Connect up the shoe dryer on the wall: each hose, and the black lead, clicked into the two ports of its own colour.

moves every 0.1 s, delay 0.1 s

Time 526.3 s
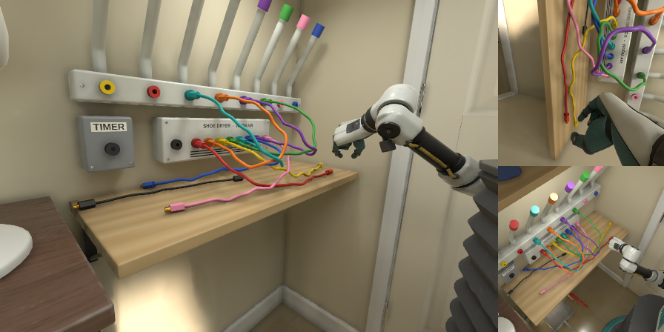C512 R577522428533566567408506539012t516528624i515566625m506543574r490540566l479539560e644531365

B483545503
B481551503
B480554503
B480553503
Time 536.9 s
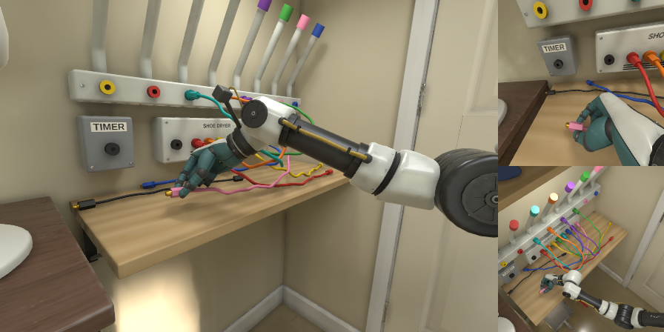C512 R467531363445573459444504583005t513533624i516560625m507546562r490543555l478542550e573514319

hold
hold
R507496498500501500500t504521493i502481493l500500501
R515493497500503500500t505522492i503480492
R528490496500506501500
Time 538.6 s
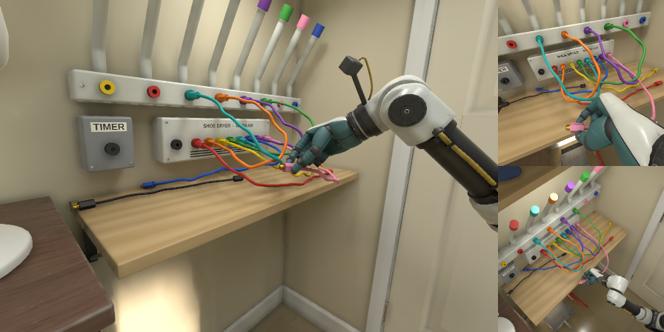C512 R527518372433574494487497599002t509535624i516559625m507546563r490543555l478542551e618534319

R544493540511516491500
R545494539511517492500t515539479i507466480
R545495538511518492500t515542476i508462477
R544495538510519492500t515539479i507466480
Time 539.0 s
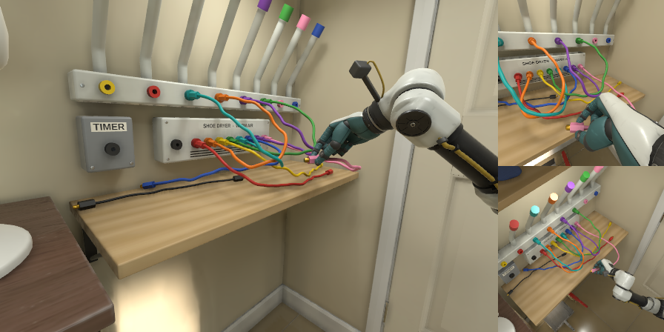C512 R545517388443580517507484598002t509534624i516559625m507546563r490543555l478542551e632529332

R543495540510519492500t515543476i508463477
R541495542509518493500
R539493544508518493500t514540478i507465480
R538491545507519493500t513534484i505471486m500500499r500501499l500501499
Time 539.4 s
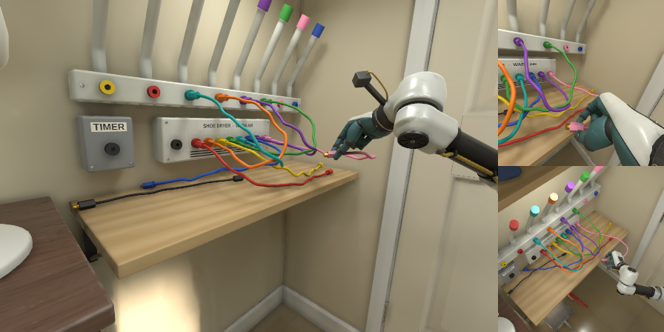C512 R561515404457582538527471592003t510534624i516559625m507546563r490543555l478542551e646518346

R536488545506519494500t513526489i504479491m500500498
R535484544506520495500t512523491i502482492m500500499
R534479544505521496500t510522492i502482493
R530471540503521498500t507524491i502478491m500500501r500500501l501499501
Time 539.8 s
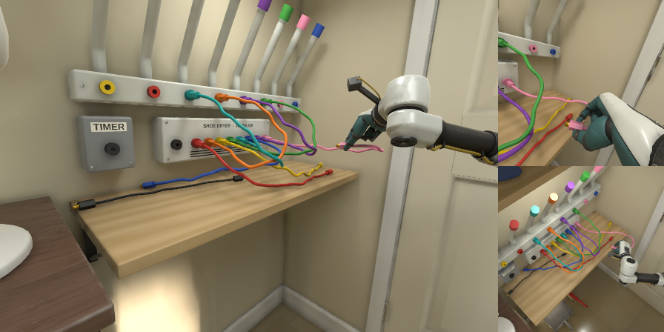C512 R577509424476581554549462578004t518534624i516561626m507546561r490544555l477543550e651504358

R523464534500519500500t504527489i505474489
R511460521497513502500t503531486i506470486
R500462508495507502500t501524490i504476490
R493469498494502502500t501520492i504479492
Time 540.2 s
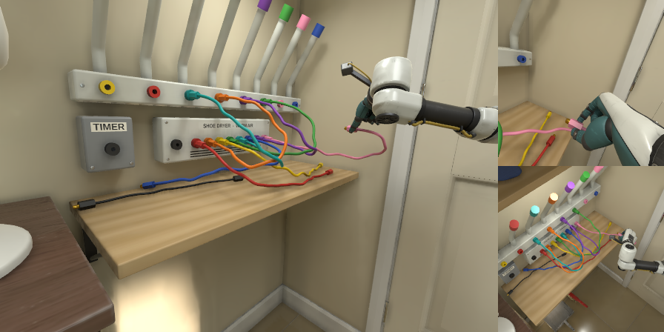C512 R581498431483582554561466571004t518535624i519561626m507546562r490544556l478542551e647494366

R492479495496500501500t500520492
R495488496498499500500t506519493i495478490
Rt509520493i499479491
hold
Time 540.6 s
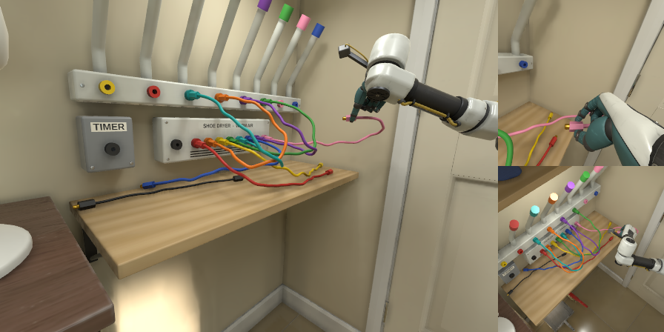C512 R579493430482584551561469573002t512535624i522559626m507546562r490544556l478542551e641496367

hold
hold
Ri503481493
hold
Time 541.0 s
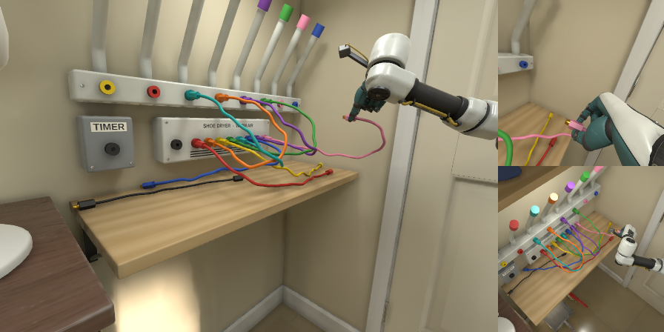C512 R579493430482584551561469573004t517533625i517560626m507546562r490544556l478542551e641496367

R499498498
hold
R499498498t502521492i502479491
hold
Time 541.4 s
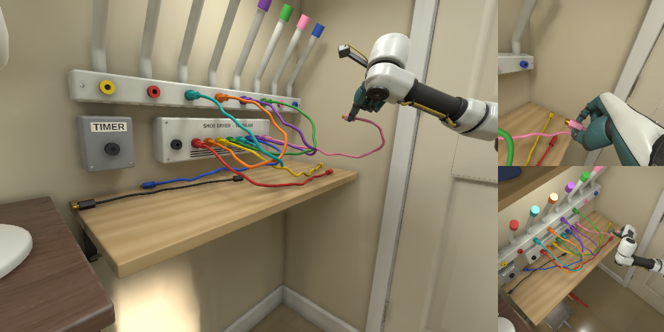C512 R579493430482584551561469573004t517534625i518560626m507546562r490544556l478542551e641497366

hold
hold
hold
hold
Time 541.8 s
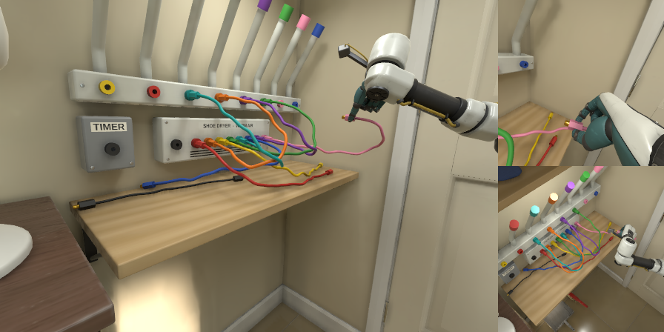C512 R579493430482584551561469573004t516534624i519560626m507546562r490544556l478542551e641497366

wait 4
B501500500
B506497500
B517492499
B529486499
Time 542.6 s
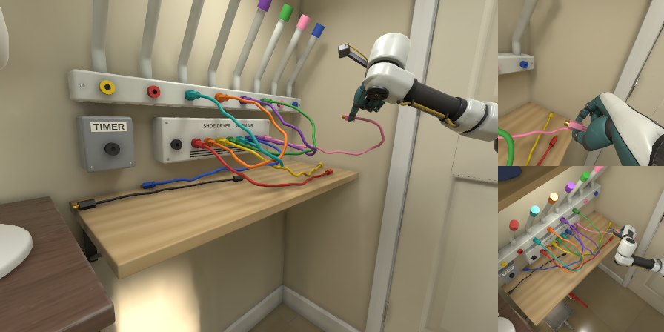C512 R578492431482584551561469573004t516534624i519560626m507546562r490544556l478542551e639497368

B539482498
B542481499
B542481498
B536483499
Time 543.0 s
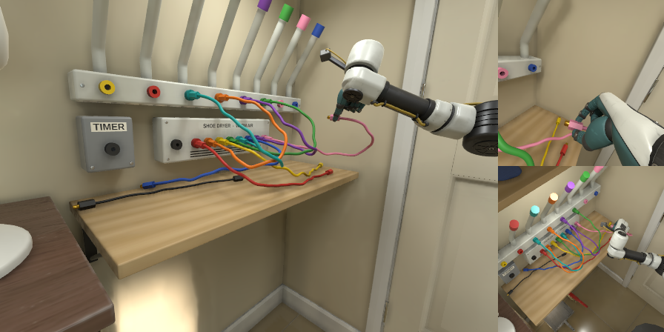C512 R567493445482584551561469573004t516534624i519560626m507546562r490544556l478542551e627497382

B527487499
B515493500
hold
hold
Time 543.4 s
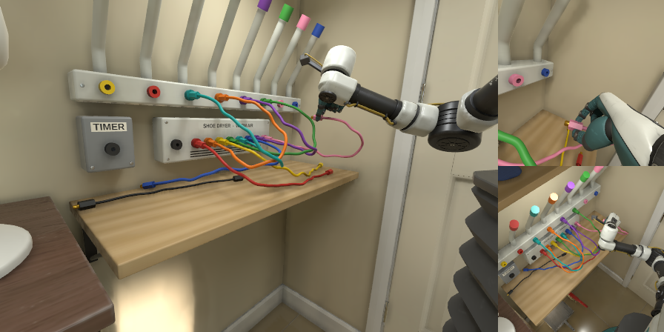C512 R560493453482584551562469572004t516534624i519560626m507546562r490544556l478542551e623496389

Rt502521492
hold
hold
hold
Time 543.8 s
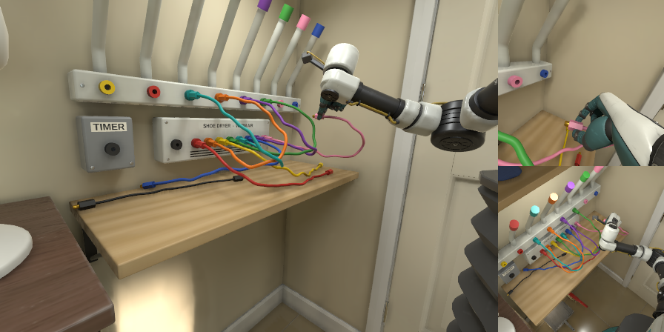C512 R561492452482584551562469572004t514534624i519560626m507546562r490544556l478542551e622497388

hold
hold
hold
hold
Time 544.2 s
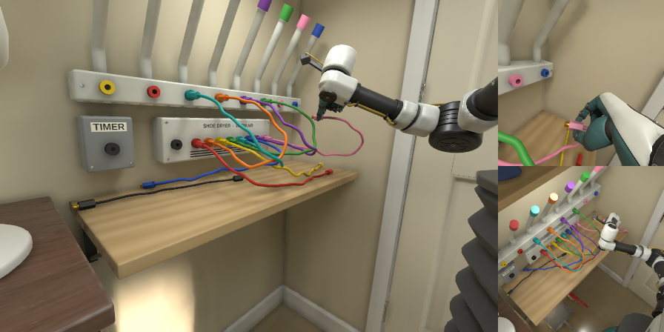C512 R561493452482584551562469572004t514534624i519560626m507546562r490544556l478542551e622497388

Rt505521492
hold
R498496500
R492491507
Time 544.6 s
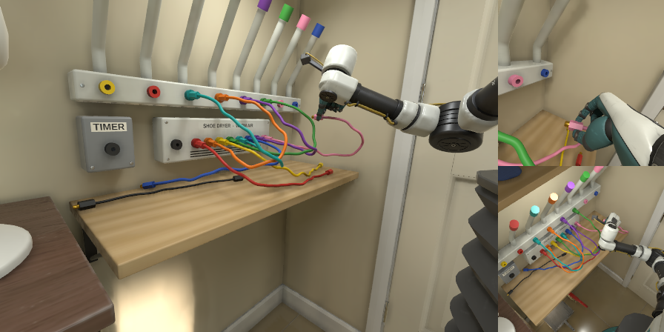C512 R561492452482584551562469572004t515534624i519560626m507546562r490544556l478542551e622497388

R485485515
R477479523
R473476527
R470477529t505524491i501478490
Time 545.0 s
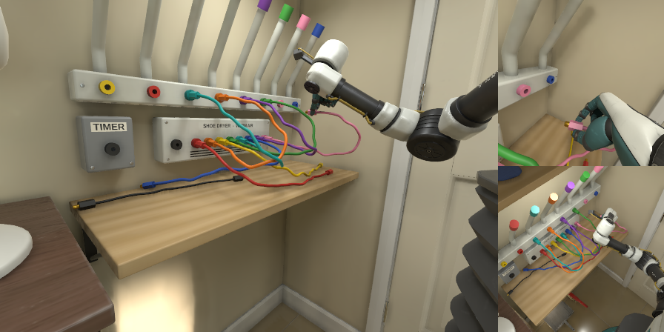C512 R554486460482584551562469573004t515534624i519560626m507546562r490544556l478542551e603502386

R471480529t505528489i502474488
R475486526t505532486i501470485
R479491522t507535483i502467482
R482495517t508539479i507464479
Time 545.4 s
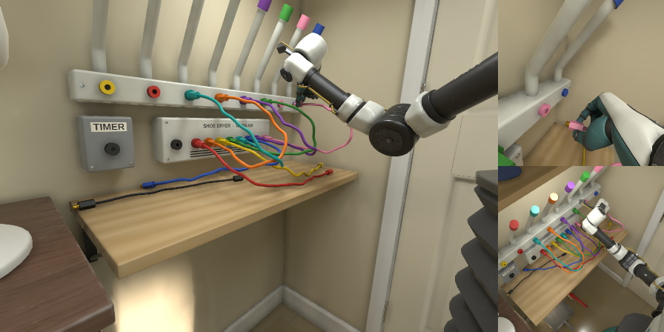C512 R543481472483585551562469573004t515534624i516559625m507546562r490544556l478542551e584498385

R484497514t508543476i508461476
R488498510i509461476
R493498506
R497498503
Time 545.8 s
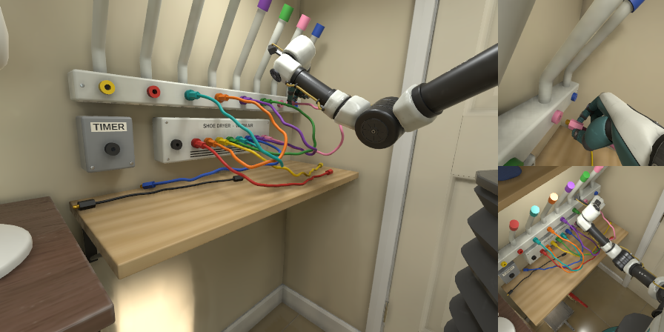C512 R539481476483584551562469573003t516535624i516560625m507546562r490544556l478542551e577495384

hold
R500498499t505542477
hold
hold
R501497499500499500500
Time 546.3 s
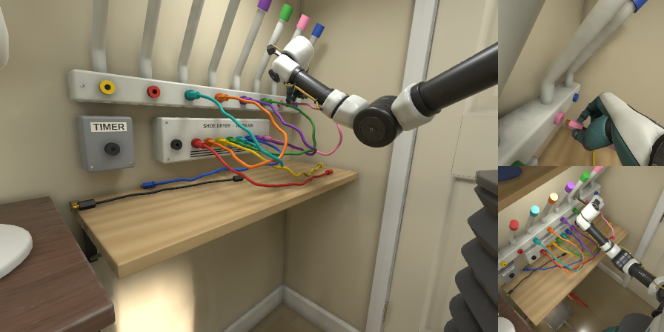C512 R538481476482584551562469572003t516535624i516560625m507546562r490544556l478542551e576495384

hold
Rt504542476
hold
hold
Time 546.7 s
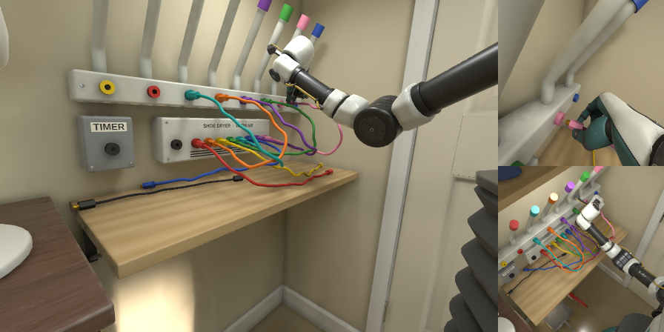C512 R539481476482584551561469573003t515535624i516560625m507546562r490544556l478542551e576495384

hold
R501498498t504541477i509460475
hold
hold
